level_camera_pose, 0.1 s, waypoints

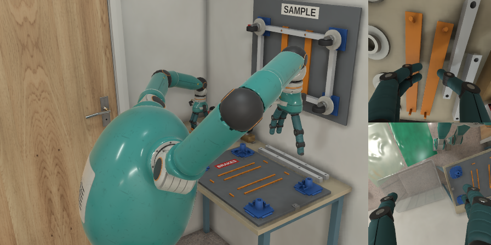R 282 500 1084, 0 100 0, -26 0 96, 126, tips 0 -75 146, 12 74 147, -12 74 147. L 61 844 2006, -1 100 -2, 81 2 59, 29, tips 0 23 146, 12 -22 146, -12 -23 146. Base. Camera 1691, -1 38 93, 100 3 0
R571625521500600500474500596126t500500500i500500500m500500500 L515711752499600498581502559029t500500500i500500500m500500500 B500500500

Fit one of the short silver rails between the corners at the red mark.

R571625521500600500474500597126 L515711752499600498581502559028m500500501 B501528482
